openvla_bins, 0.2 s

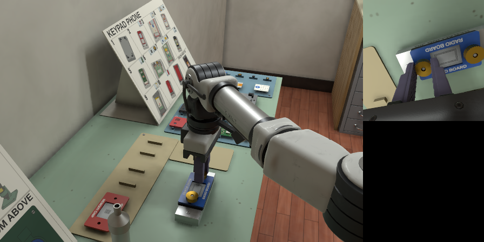R 44 114 798, -1 85 53, -37 49 -79, 22. Base. Camera 563, 1 -85 -53

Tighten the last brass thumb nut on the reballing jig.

128 128 128 127 195 167 75 128 128 128
